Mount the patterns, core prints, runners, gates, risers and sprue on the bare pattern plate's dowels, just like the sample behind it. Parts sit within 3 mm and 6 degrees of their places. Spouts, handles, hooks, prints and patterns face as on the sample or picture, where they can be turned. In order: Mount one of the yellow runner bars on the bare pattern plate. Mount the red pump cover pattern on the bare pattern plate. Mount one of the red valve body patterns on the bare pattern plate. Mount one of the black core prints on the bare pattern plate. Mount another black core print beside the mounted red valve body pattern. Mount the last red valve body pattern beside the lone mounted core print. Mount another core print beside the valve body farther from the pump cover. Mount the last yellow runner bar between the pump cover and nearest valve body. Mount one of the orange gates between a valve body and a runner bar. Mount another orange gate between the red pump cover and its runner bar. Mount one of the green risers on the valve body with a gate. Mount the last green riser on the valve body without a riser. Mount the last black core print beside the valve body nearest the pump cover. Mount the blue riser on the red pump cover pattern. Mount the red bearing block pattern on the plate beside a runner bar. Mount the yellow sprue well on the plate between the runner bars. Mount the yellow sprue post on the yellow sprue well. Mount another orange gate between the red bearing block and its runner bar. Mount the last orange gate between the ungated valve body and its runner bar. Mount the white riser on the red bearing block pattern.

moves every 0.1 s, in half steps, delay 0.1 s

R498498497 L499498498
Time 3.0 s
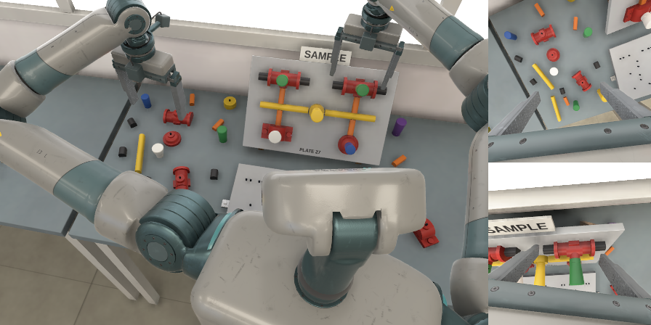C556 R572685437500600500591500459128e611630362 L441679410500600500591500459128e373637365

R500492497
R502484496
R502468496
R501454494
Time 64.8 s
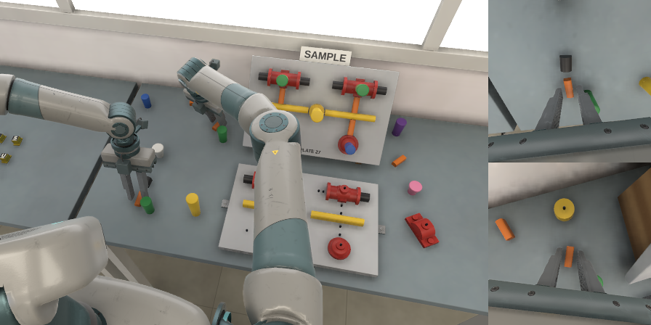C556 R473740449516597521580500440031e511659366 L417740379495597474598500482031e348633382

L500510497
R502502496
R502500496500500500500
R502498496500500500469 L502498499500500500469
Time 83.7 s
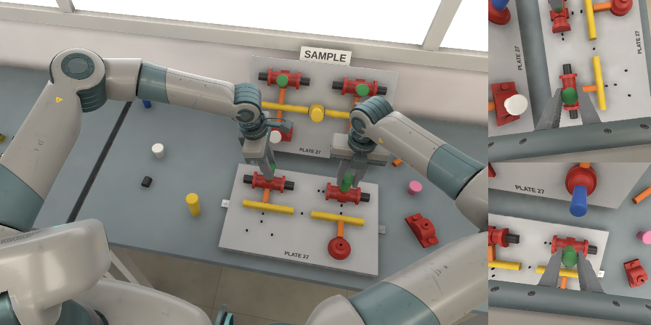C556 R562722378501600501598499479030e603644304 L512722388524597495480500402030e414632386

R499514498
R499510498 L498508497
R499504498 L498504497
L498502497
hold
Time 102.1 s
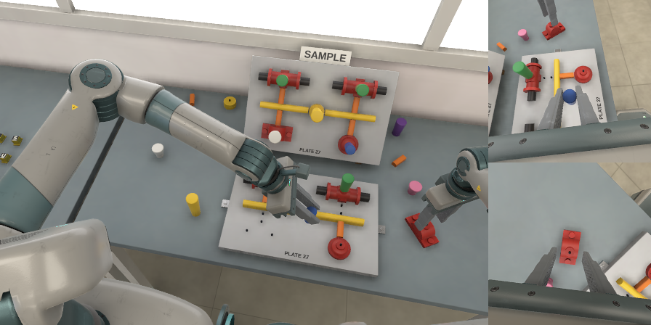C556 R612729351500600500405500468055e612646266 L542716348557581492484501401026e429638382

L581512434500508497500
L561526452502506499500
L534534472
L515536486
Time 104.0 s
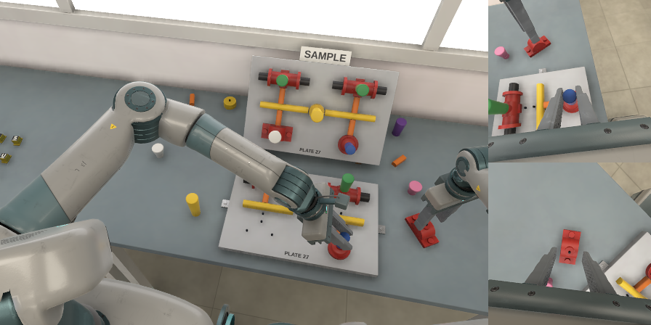C556 R612729351500600501405500468055e612646267 L557723337557581489480501402026e442644375

R497530500 L498500501
R497536500 L500508500
R499538498 L499514498
R499536498 L498516497
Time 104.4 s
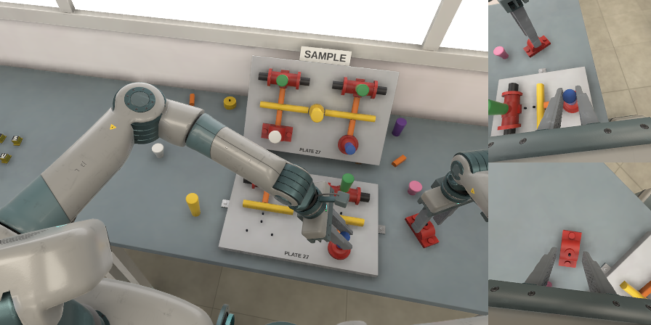C556 R612735351500600500405500469055e612648268 L557723337558581487479500402026e442646376

R498530497 L496520498
R496522498 L496520498
R497512500
L496516498
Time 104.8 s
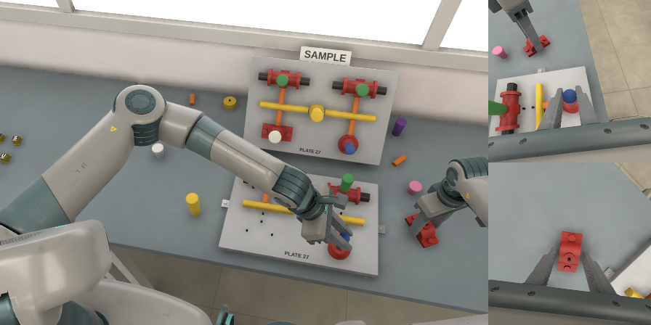C556 R612739351500600500405500469055e612649269 L557725337558580487479500402026e441647376

hold
R500498500500500500460
R499496498500500500460
R499496498500500500460
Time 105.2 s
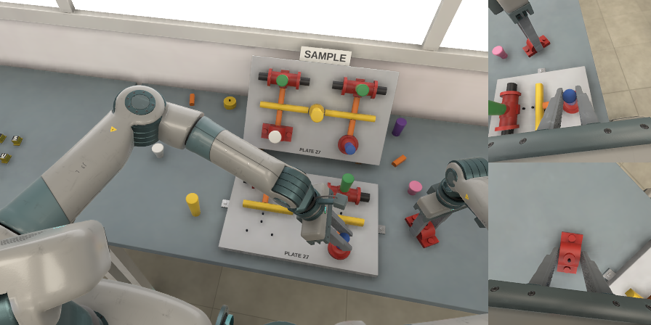C556 R612740351500600500405500469039e612649269 L557725337558580487479500402026e441647376

R499496498500500500490
R497498500500500500490
R497498500500500500490 L496508498
R497500500 L496504498
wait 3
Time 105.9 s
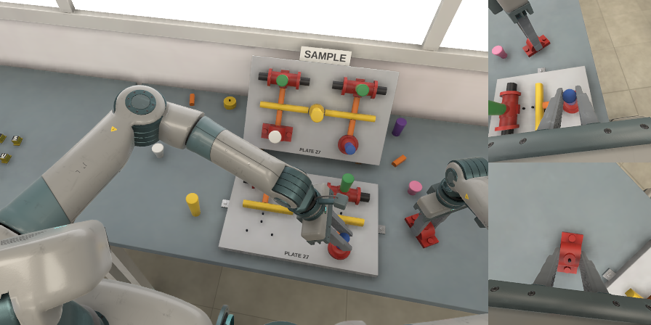C556 R612740351500600500405500469039e612649269 L557725337558581488479500402026e441647376

hold
R499498498 L496504498501500502510
L496504498501500502508
hold
L499498498
R499494498 L499488498e504490499
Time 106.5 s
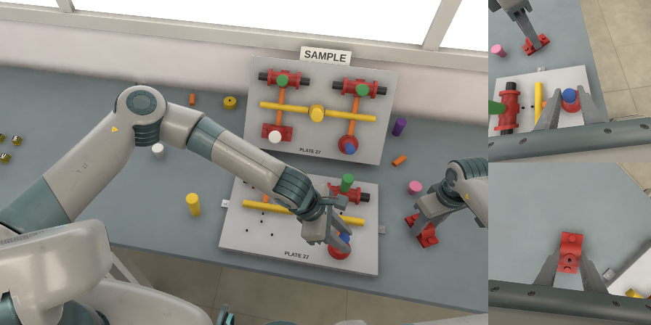C556 R612740351500600500405500469039e612649269 L557726337557581488479500402034e442647376

R496486498e501492504 L499474498e502482499
R496472498e501492504 L498458497499500498500e498472501
R492456499e501488502 L496442498
R484444502500498500500e500490500 L488442501
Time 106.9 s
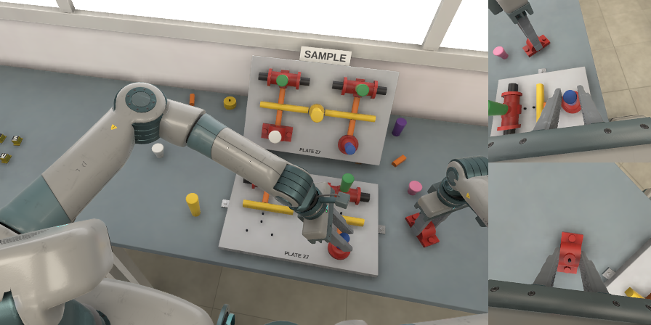C556 R612737351500600500405500469039e612648269 L557721337558581488479500402034e441643376

R472438506500494500500e501488504 L474452509500496500500
R454442509499488498500e498488511 L453470520500492500500
R435450514499482498500e498490521 L428484537500486500500
R416464518500478500500e496488528 L404494552500480500500
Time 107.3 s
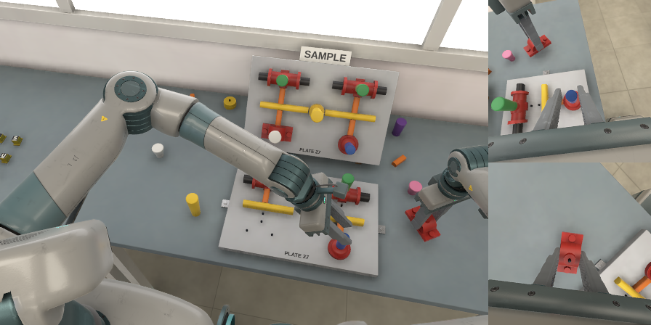C556 R607728352501600500406501465039e612645269 L552714340558581489482500402034e435637379

R402478519500474500500 L388498564500476500500
R394488519500472500500 L384498572500476500500
R392494516498470501500 L385498577500476503500
R392498513498470501500 L389500581500476503500
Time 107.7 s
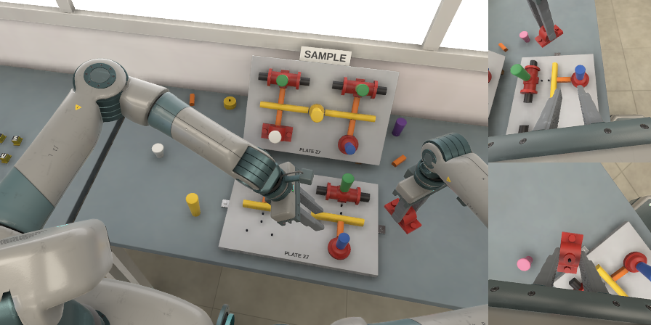C556 R591725356501600500413501451039e611644275 L534714351559581497495500400034e417636386

R393498511500472503500 L391500585500474503500e392494523
R392498509501472502500 L395500589500474503500e393490518
R390498507501472502500 L399498596501474502500
R391498505500470500500e486494561 L404498602501474502525
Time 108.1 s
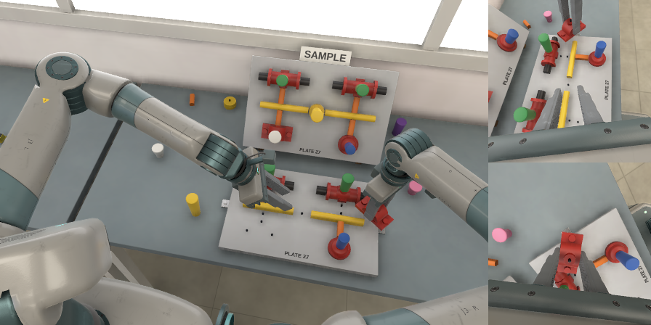C556 R573725358501600500422501437039e609644284 L516714366558581506510500401034e398635389

R390498503500470500500 L409498606501476502500
R390498500500470500500 L416498611500476503500
R390498497498472501500 L421500615500474503500
R391496495498472501500 L429498619500474503500
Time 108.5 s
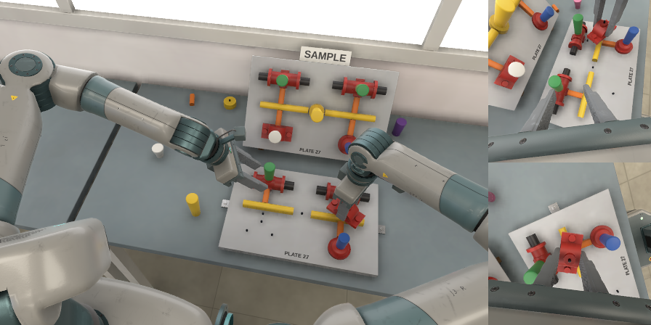C556 R555725359501600500435501424039e606643295 L501714384556582514524500403059e382635390

R391496492500472503500e471496574 L434498622501474502500e441494494
R392498489501470502500e466494578 L441498624500474500500e458492494
R390498487500470500500 L446498628500474500500e469496496
R392498486500470500500 L455498629498474501500
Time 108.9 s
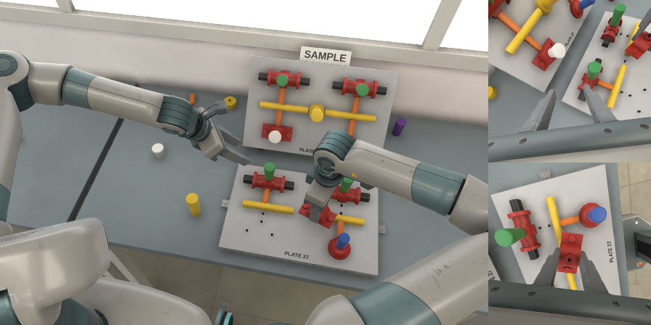C556 R536725357501600500448500414039e601642308 L491714405552582522539500408059e373634389

R392498483500472500500 L461498634500474503500
R393498481501472502500 L469498636501474502500
R393498478500472503500 L477496635501474502500
R403502478498474501500e443502578 L483496633501474502500e531514504
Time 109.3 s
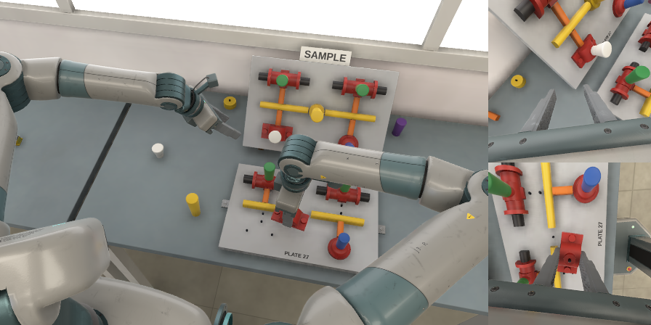C556 R518725355501600500464501407039e592643322 L484714428548583529552500415059e373635389

R414508479498476501500 L488498634500474500500e548516507
R434518482500482500500 L493500638500474500500e560524507
R454528485500488500500 L499506638501474502500e578530507
R473534490500492500500 L505518629501476502500
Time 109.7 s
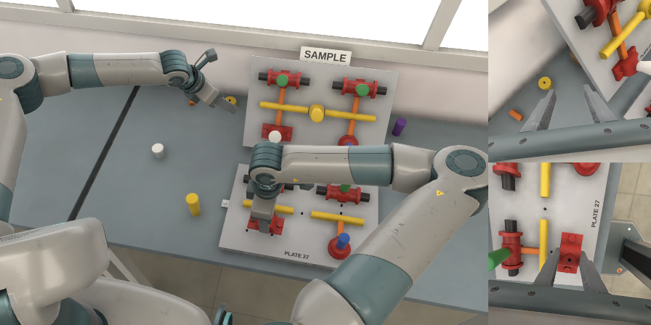C556 R505727352501600500476500403039e584644332 L482714451543584534564499423059e381638390

R486532495 L509538611501478502500
R495524496 L508558587503482500500
L505574556503488500500
L503572530503492500500
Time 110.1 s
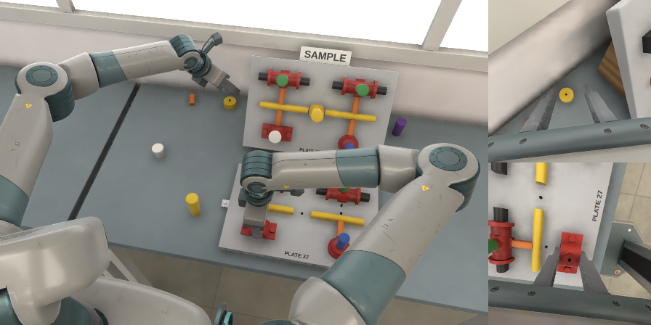C556 R502732351501600500479500402039e582648334 L483721470537584539573499431059e394648390

L501560512
L500540503
hold
L498506497
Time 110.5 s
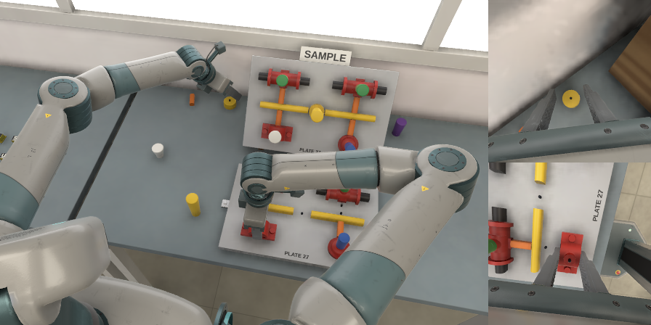C556 R502732351501600500479500402039e583648334 L484731473536584540574500433059e398654390

hold
hold
hold
hold
hold
